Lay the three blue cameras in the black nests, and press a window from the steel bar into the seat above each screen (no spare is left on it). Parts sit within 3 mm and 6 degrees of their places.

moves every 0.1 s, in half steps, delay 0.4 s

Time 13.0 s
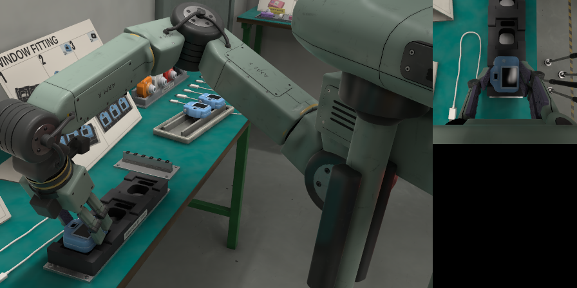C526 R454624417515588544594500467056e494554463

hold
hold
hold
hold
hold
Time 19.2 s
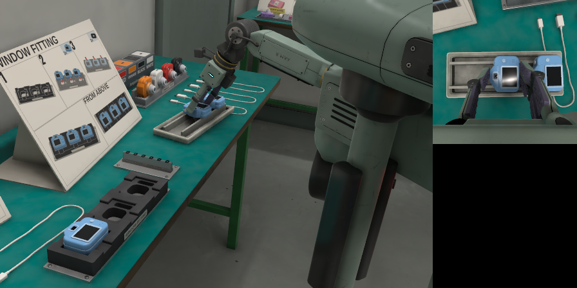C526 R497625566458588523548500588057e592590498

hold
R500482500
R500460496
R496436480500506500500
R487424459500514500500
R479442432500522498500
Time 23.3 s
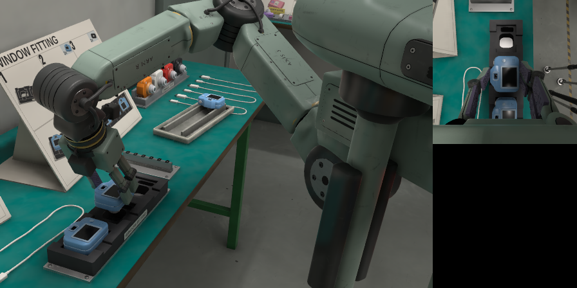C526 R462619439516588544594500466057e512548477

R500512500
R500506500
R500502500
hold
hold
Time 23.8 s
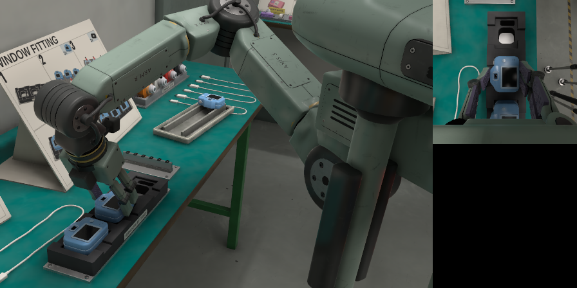C526 R462624439516588544594500466057e511550478

R500500500500500500512
hold
hold
hold
hold
hold
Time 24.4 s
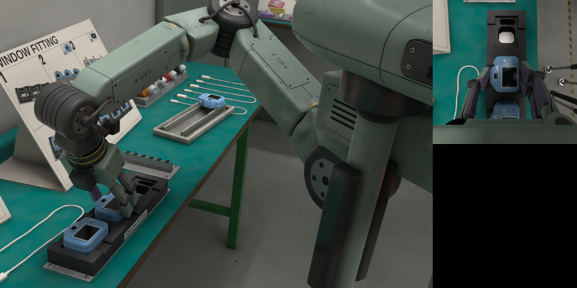C526 R462625439516588544594500466061e510551478

R500490500
R500472502
R507458519502496500500
R516450549502486500500
R524458578500478500504
R529482595500474500500
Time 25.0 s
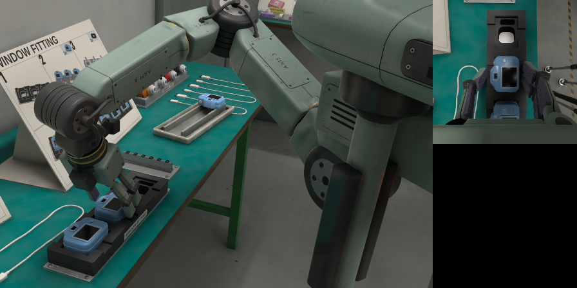C526 R462625439516588544594500467069e511550478

R532496603500472498500e597534562
R534500605500470498500e599556564
R533500609500470500500e610546551
R532498605502470500500e612530533
R532498603502472500500
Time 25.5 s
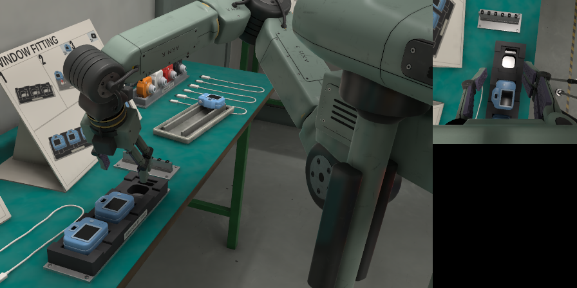C526 R466615452510588546598501478070e528545485

R532500603502472500500
R534500607502470498500
R534498607500470500500
R534498607500470500500
R534500605502470500500
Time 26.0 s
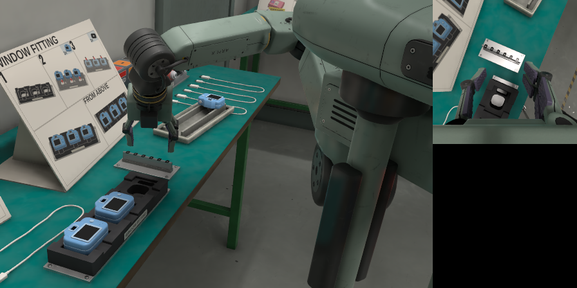C526 R475614480496588547600500507073e558557497

R532500605502470500500
R532498605500470500500
R534498605500470500500
R532500603502470500500
R532500603502470500500
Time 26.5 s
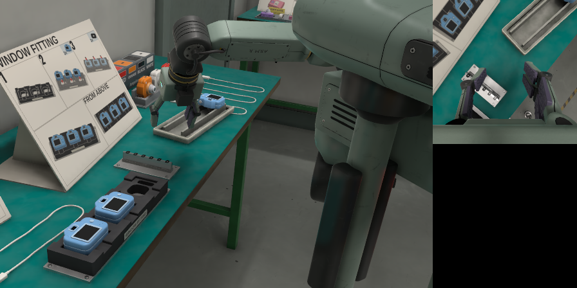C526 R485614512482588544593500537073e584566497

R532500603500470500500
R532498603500470500500
R530498603502470500500
R530498603502470500500
R530498605500470500500
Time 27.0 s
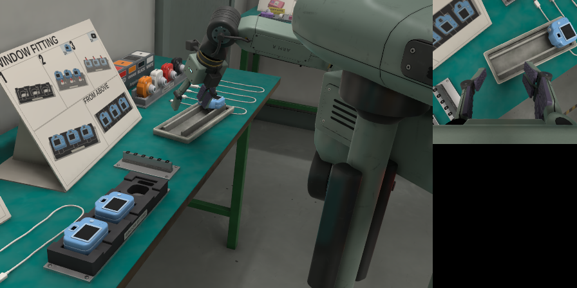C526 R494613541471588538579500561073e597575494

R528500597500472500500
R527502592502474500500
R521508568502480500500
R509518535502490500500
R501518514
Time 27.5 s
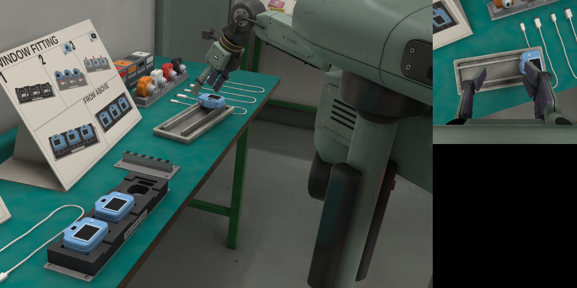C526 R502613567462588529561500580073e593582497

R498510504502500500500
hold
hold
hold
R500500500
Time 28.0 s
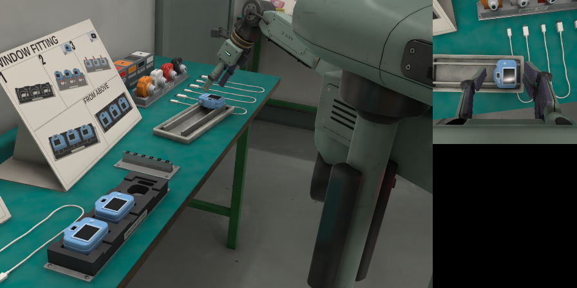C526 R508616585457588521545501589073e584584500

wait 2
R500510500
R500522500
R500534502
R500538500
R500530500
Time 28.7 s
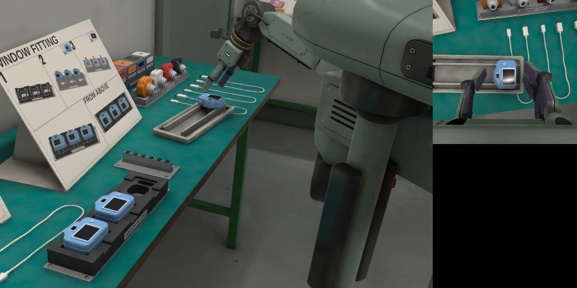C526 R507616585457588522545500589073e584584500

R500520500
R502510500
hold
hold
R500500500500500500460
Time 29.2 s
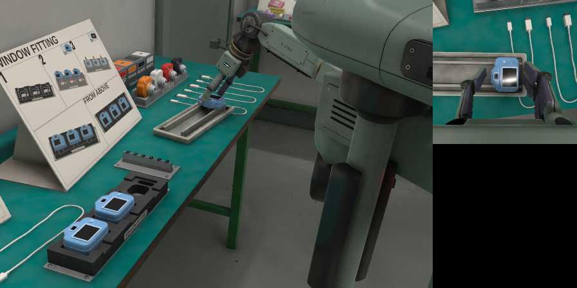C526 R507624585457588522545500589073e585588500

R500500500500500500460
R500500500500500500460
R500500500500500500460
R500500500500500500460
R500500500500500500490
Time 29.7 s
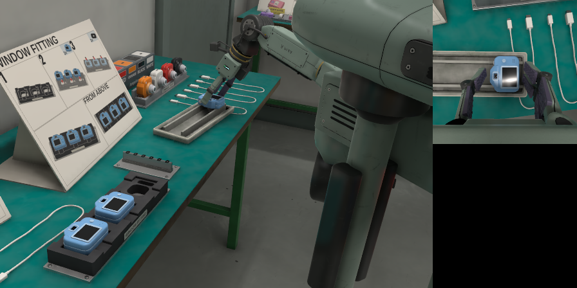C526 R507625585457588522545500589072e586589500

R500500500500500500490
R500500500500500500490
hold
hold
hold
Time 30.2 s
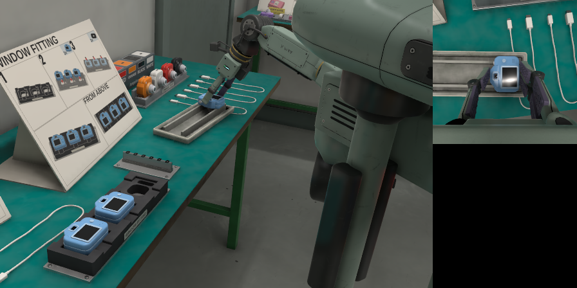C526 R507625585457587522545500589057e586589500

hold
R500482500
R498462498500502500500
R493436481500506500500
R487422463500512500500
R481442434500522500500e535472487
R473472410500530500500
R470492401500532500500
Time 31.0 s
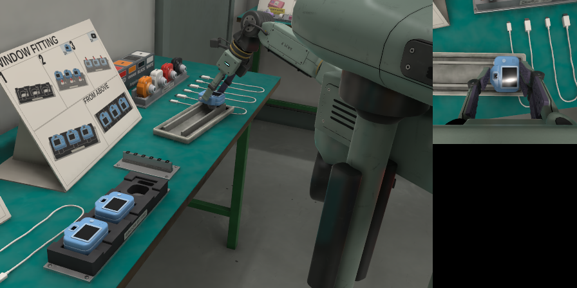C526 R507622585457587522546500589056e585587500

R468498397498534500500
R466502395498534500500
R468502397498534500500
R468500397498534502500
R468500397498534500500
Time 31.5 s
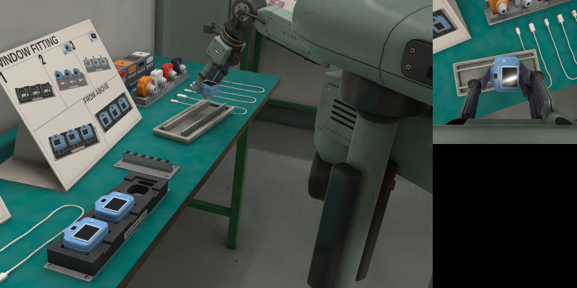C526 R502609567463587532564499577056e595579496

R468500399498532500500
R468500397498534500500
R468500395500534500500
R468500395500534500500e433462509
R468500399498534500500e423468510
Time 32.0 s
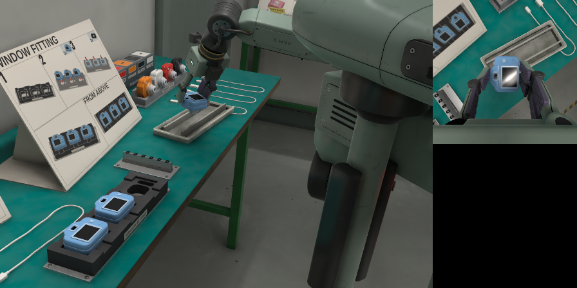C526 R493609538475587542586500552056e596570494

R466500397498534500500
R466500395500534500500
R468500397500534500500
R468500395498536500500
R468500397498534500500
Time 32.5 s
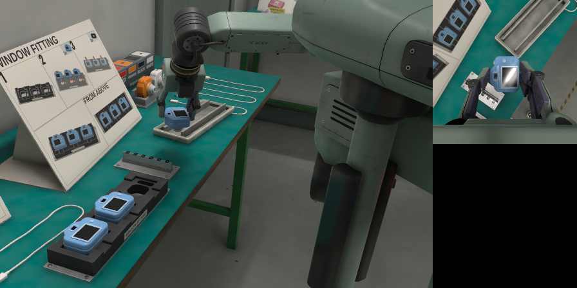C526 R486610513487587548597500526056e581559496

R466498397498534500500
R468502399498534500500
R475514416500528500500
R481526436500520500500
R489532463498512500500
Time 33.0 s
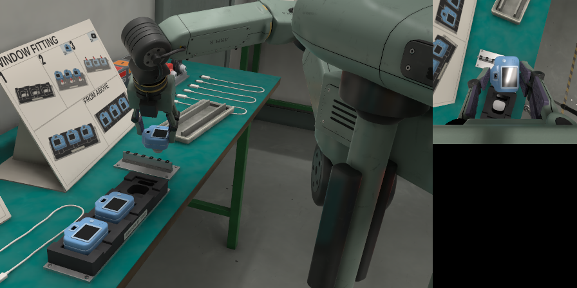C526 R476610482505587549599500490056e553550494

R495530486
R498518498
R500504500
hold
hold
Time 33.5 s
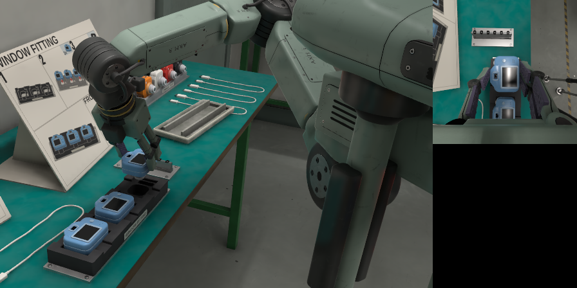C526 R470614462516587546594500467056e531548487

hold
R500508500
R500516500
R498522500498500502500
R498526500
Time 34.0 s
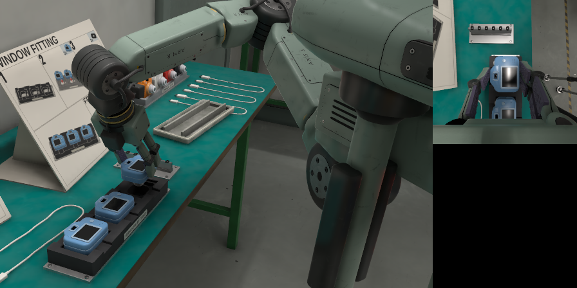C526 R470617461516587546594500467056e530549488

R500524500
R500520500
R500516500
R500512500
R500508500e498510504
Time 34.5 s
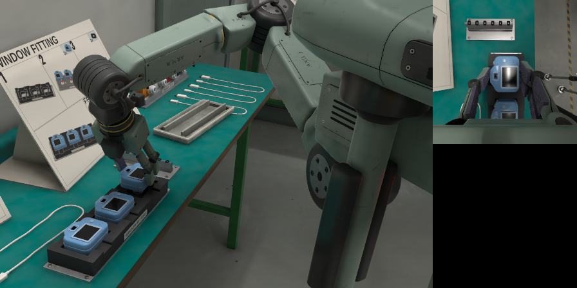C526 R470622461516588545594500467056e530551489

hold
hold
R500500500500500500512
hold
hold
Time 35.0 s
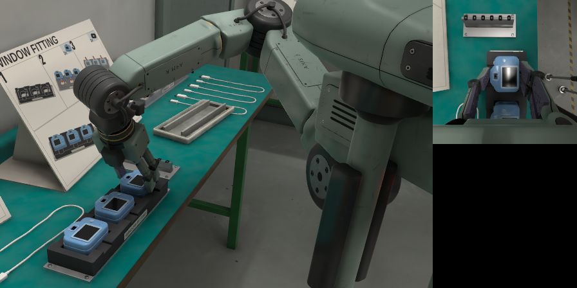C526 R470625461516588545594500467057e529553489

hold
R500498500
R500484500
R502466502500498500500
R504450506498492498500
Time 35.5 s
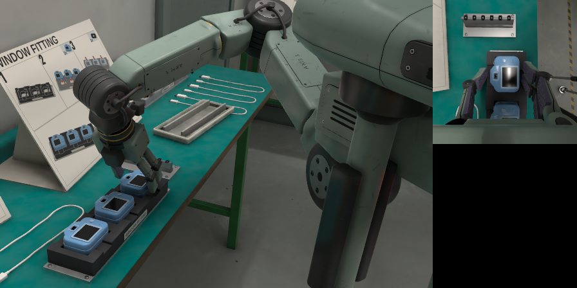C526 R470625461516588545594500467069e529553489

R505446512494484498460
R509466517490474495460
R510492521490470495460
R510504523490468495460
R510504523489466493465
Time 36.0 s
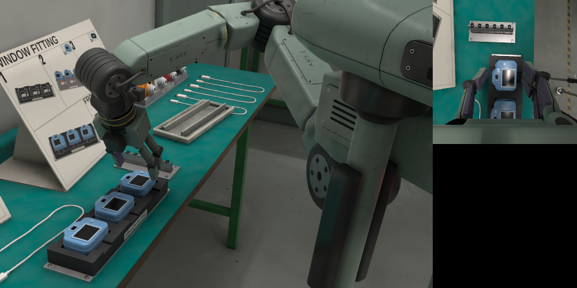C526 R470617462514588545596499471069e531550489

R510502523489466493500
R512504523490466495500e542530521
R512504523490468495500
R510504523490468495500
R510502523488468495500
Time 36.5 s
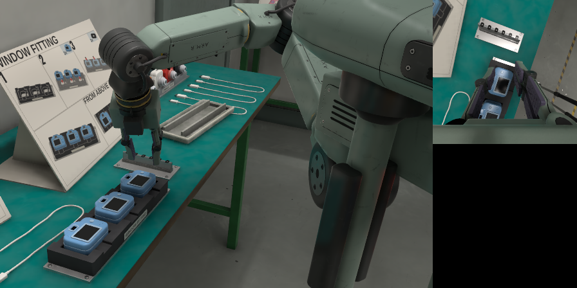C526 R473615468506592538600493501034e543552493

R512502523489468493500
R512504523489466493500
R510504523490466495500
R510504523490466495500
R510502523488468495500
